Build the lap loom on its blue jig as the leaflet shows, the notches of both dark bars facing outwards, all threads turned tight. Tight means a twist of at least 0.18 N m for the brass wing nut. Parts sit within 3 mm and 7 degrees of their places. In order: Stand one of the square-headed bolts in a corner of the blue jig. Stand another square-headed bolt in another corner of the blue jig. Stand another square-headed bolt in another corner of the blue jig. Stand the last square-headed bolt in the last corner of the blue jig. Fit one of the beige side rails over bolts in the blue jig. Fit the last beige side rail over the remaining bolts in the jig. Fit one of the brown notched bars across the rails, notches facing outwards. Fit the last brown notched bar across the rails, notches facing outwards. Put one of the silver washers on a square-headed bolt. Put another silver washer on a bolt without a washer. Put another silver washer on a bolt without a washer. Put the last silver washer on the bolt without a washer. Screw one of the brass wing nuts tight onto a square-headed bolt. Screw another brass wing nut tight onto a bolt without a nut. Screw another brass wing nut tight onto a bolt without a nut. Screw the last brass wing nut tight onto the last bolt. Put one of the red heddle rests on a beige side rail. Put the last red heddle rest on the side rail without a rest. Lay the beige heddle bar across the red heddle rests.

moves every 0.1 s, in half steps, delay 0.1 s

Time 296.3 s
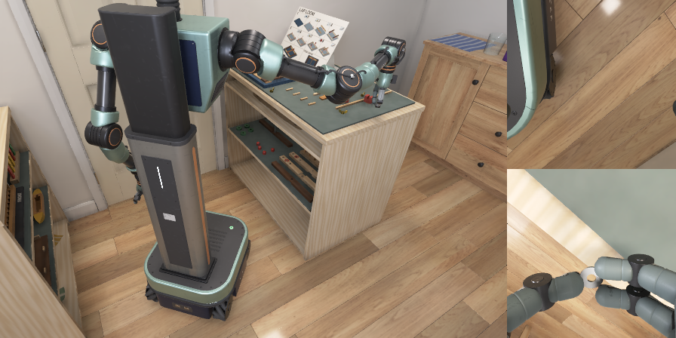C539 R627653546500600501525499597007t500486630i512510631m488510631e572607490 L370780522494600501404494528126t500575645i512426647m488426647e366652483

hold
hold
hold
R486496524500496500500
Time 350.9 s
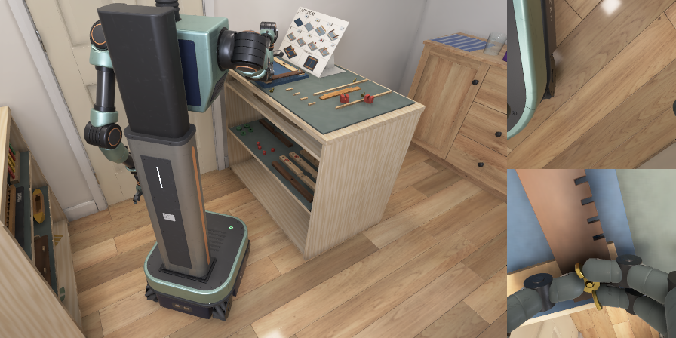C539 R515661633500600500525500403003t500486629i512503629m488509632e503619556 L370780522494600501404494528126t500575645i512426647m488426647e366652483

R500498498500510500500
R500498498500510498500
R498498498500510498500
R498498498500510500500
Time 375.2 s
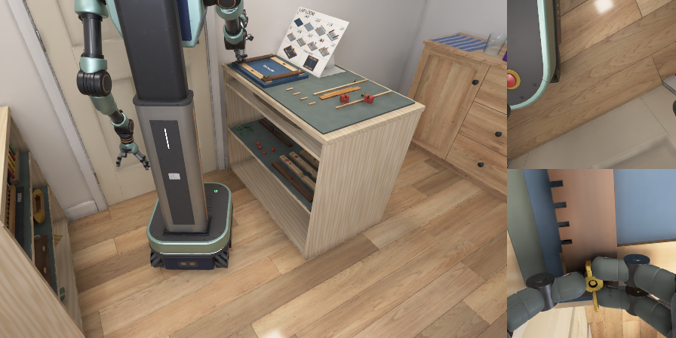C539 R478661697500600500536500407004t500488629i512508630m488509631e478608617 L344750564494600500400494503126t500575645i512426647m488426647e351622525

R498498498t500505498i500497499
R498498498500506500500t500506497i500497498m500493496
Ri500496498
hold
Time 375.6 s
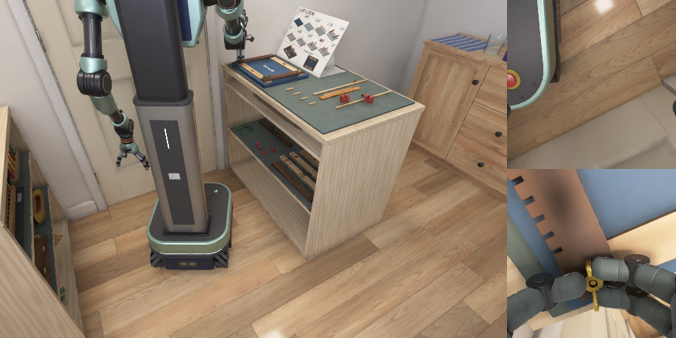C539 R478661697500600500515500401004t500488629i512508630m488510631e477608617 L344750564494600500400494503126t500575645i512426647m488426647e351622525

Rt500504498i500497499m500494497
R500498498502496500500t500501499i500499499m500498499
R500496498502494500500t500499500i500501500m500501500
R500494498500490500500t500498500i500502500m500502500
R500490498500488500500t500497500i500504500m500503500
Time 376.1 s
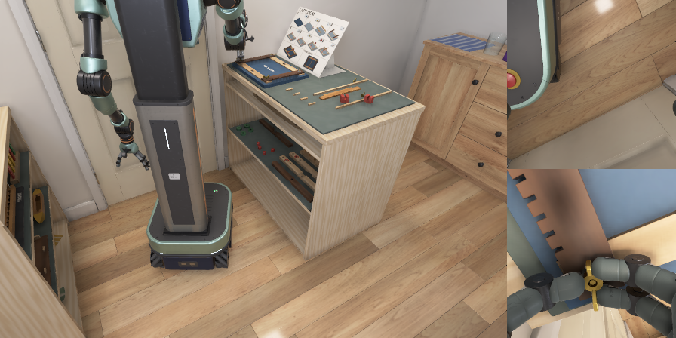C539 R478661697500600500518500402006t500486629i512509630m488511631e477608617 L344750564494600500400494503126t500575645i512426647m488426647e351622525

R502480498500478500500t500496500i500505500m500504500
R502474496500464500500t500494500i500511500m500508500
R504474498500434500500i500508500
R504482498500406500500
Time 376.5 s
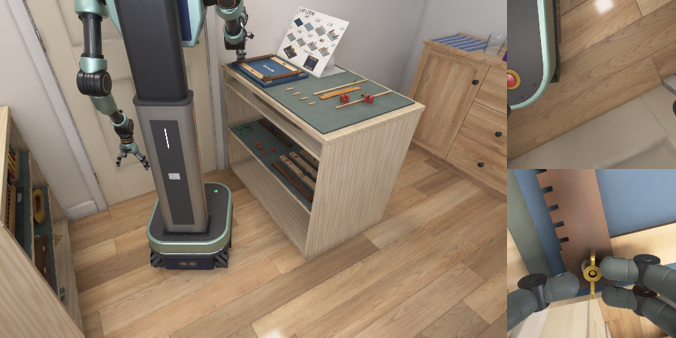C539 R478657696500600500537500407018t500481629i512516631m488516631e478608617 L344750564494600500400494503126t500575645i512426647m488426647e351622525

R502490500500388500500
R500496500500382500500
R498498500500380500500
R498498498500380500500
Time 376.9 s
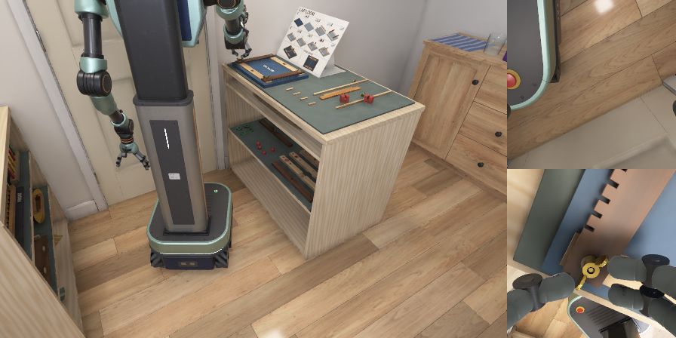C539 R479656697500600500592500461023t500479629i512519631m488519631e478607618 L344750564494600500400494503126t500575645i512426647m488426647e351622525

R498498498500380500500
R500498498500378500500
R500498498500378502500
R500498498500378502500
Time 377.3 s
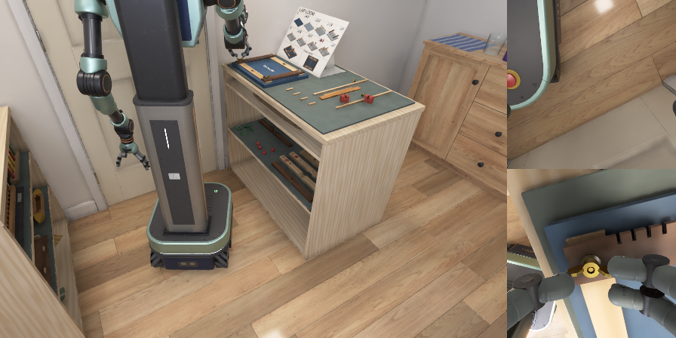C539 R479656697500600500590500544023t500479629i512519631m488519631e478607618 L344750564494600500400494503126t500575645i512426647m488426647e351622525

R500498498500380500500
R498498498500380500500
R498498498500378500500
R498498496500378500500
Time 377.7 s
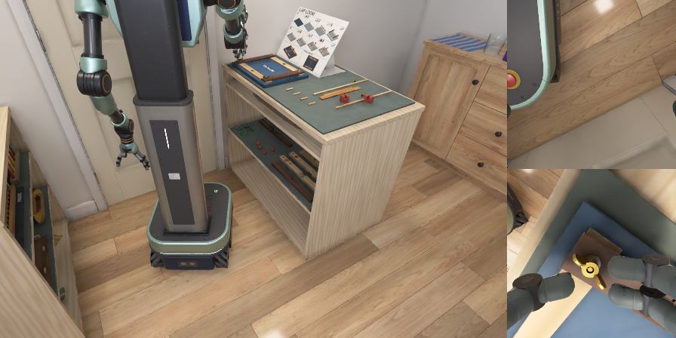C539 R478656697500600499527501596023t500479629i512519631m488519631e477607618 L344750564494600500400494503126t500575645i512426647m488426647e351622525

R500498496500380500500
R500498496500380500500
R502498498500380500500
R500498496500378500500
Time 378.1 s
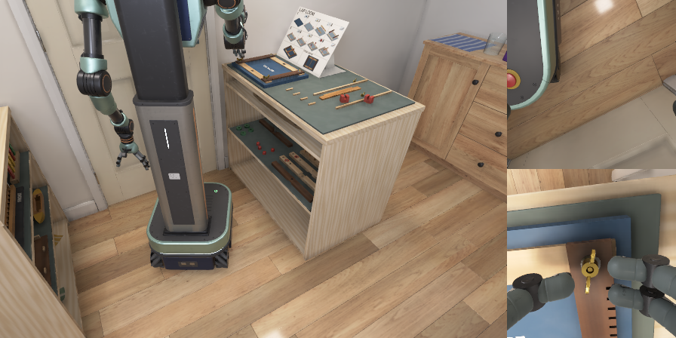C539 R478656696500600500445501584023t500479629i512519631m488519631e477607618 L344750564494600500400494503126t500575645i512426647m488426647e351622525

R502498496500378500500
R502498496500378500500
R502498498500380500500
R502498498500378500500
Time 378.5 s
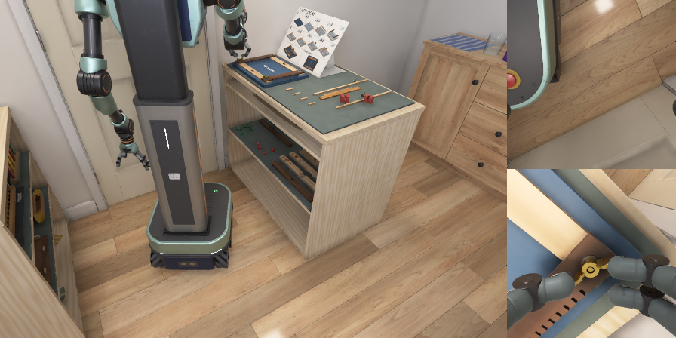C539 R478656696501600500401501514023t500479629i512519631m488519631e477608617 L344750564494600500400494503126t500575645i512426647m488426647e351622525

R502498498500380500500
R502498498500378500500
R502498498500380500500
R502500498500382500500
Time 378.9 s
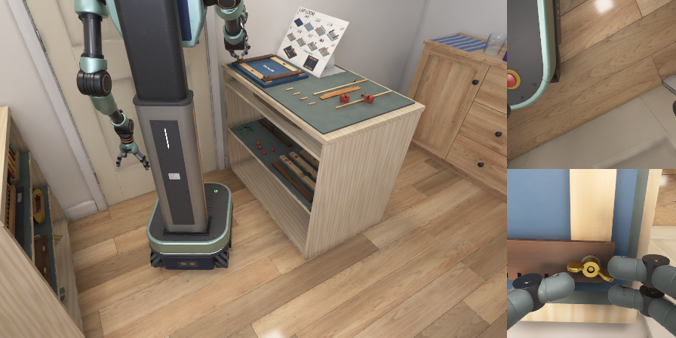C539 R479656696500600500424500435023t500479629i512519631m488519631e477608617 L344750564494600500400494503126t500575645i512426647m488426647e351622525

R502508498500398500500
R500520498500426500500
R500524498500458500500
R500522498500480500500
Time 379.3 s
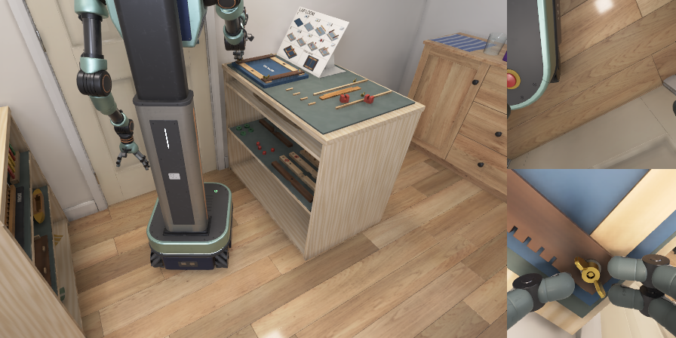C539 R479658696500600500478500402023t500479629i512519631m488519631e478608617 L344750564494600500400494503126t500575645i512426647m488426647e351622525

R500512498
R500506498
hold
hold
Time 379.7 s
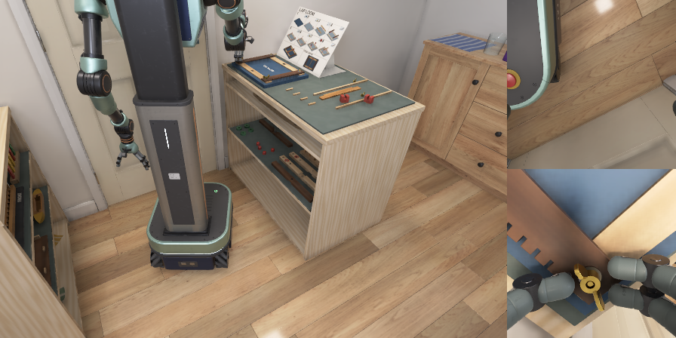C539 R479661696500600500483500401023t500479629i512519631m488519631e478609616 L344750564494600500400494503126t500575645i512426647m488426647e351622525

hold
Rt500506500i500495500m500494499
R500498498500502500500
R500498498500506500500i500495500
R500498498500510500500t500503500i500495500m500495500
R500498498500518500500t500498500i500495500m500500501
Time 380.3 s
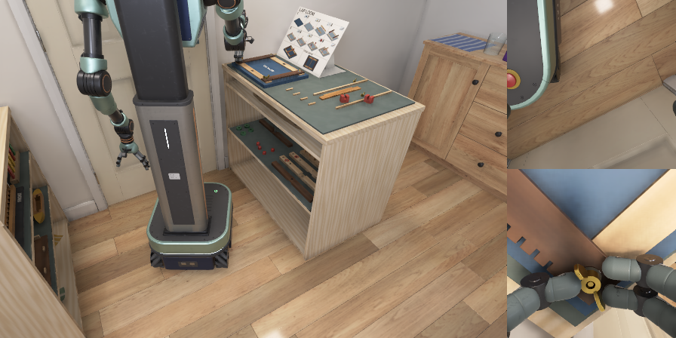C539 R479661696500600500481500402013t500484629i512515631m488515630e478609616 L344750564494600500400494503126t500575645i512426647m488426647e351622525

R500498498500532500500i500495500m500501500
R500498498500562500500i500495500
R498498498500590500500i500495500
R498498500500606500500i500495500
